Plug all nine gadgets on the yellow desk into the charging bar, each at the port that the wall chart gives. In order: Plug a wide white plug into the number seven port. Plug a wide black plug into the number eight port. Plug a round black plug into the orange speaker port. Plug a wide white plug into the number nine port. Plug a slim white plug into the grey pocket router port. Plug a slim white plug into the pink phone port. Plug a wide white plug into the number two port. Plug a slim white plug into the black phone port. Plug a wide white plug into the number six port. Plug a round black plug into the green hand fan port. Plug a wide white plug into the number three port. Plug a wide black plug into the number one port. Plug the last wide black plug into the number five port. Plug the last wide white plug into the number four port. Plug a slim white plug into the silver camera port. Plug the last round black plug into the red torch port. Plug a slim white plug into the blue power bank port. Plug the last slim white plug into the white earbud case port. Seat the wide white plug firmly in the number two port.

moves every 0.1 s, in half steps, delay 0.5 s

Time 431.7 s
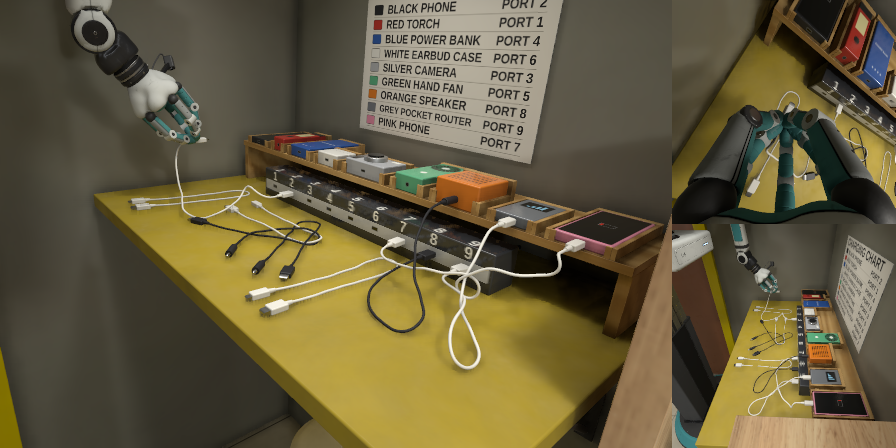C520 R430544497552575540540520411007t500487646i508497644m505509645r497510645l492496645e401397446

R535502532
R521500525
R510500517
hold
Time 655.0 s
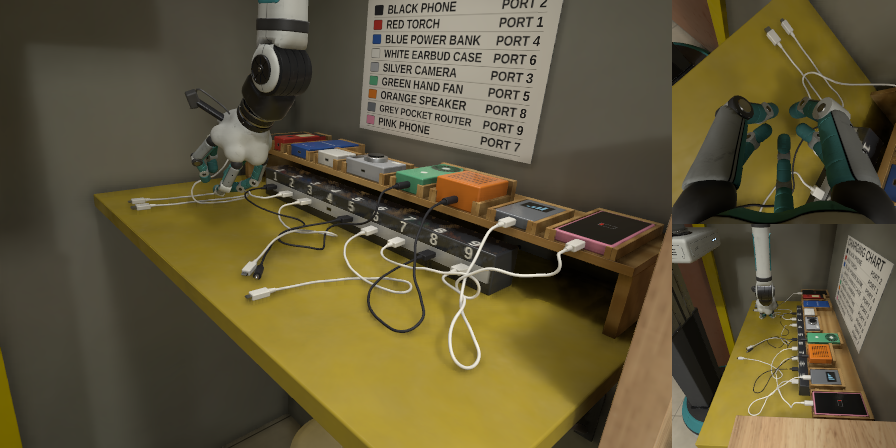C520 R449554454449577539577519561033t500475647i523493646m514519647r486520647l477493646e471405426

R462498514500464500500
R462498514500462500500
R462504514500462500500
R464508514500464500500
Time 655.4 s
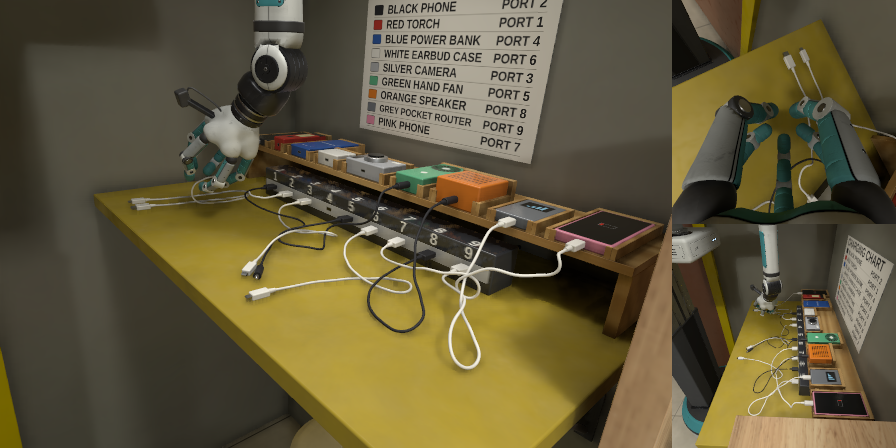C520 R440554458440577523556519581033t500475647i523493646m514519647r486520647l477493646e465406436

R462512514500464500500
R462516514500462500500
R462518514500462500500
R462518514502464500500
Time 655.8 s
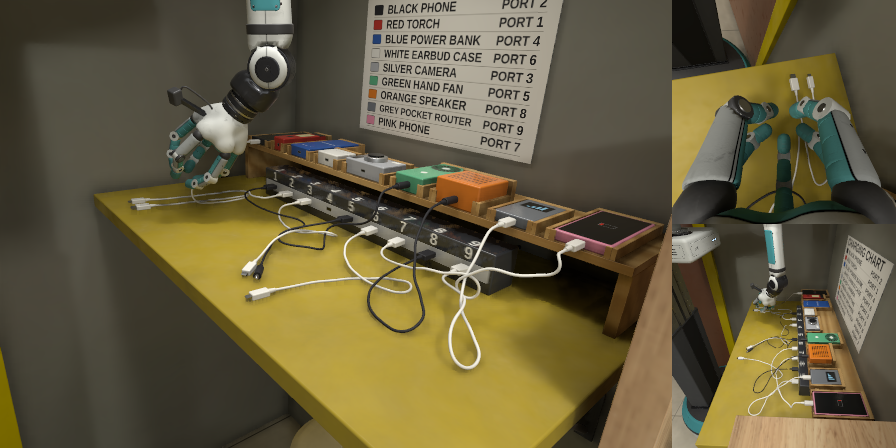C520 R432555461436577504530520593033t500475647i523493646m514519647r486520647l477493646e457407445

R460518512502464500500
R464516512500466500500
R473512509500474500500
R481508504500482500500
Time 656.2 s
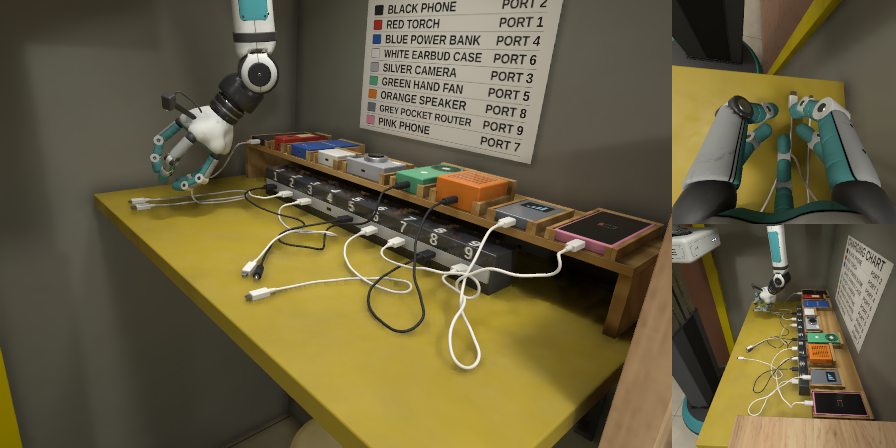C520 R424558464437577486502520598033t500475647i523493646m514519647r486520647l477493646e448411455

hold
R498500498
hold
hold
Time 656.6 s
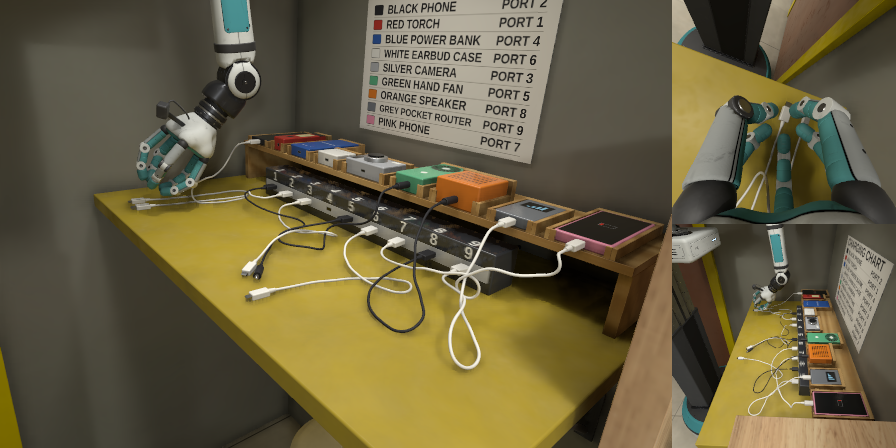C520 R416562467443577470477520595033t500475647i523493646m514519647r486520647l477493646e438416462

R496502498502498500500
R492508497
R490514497500496500500
R490518497500496500500
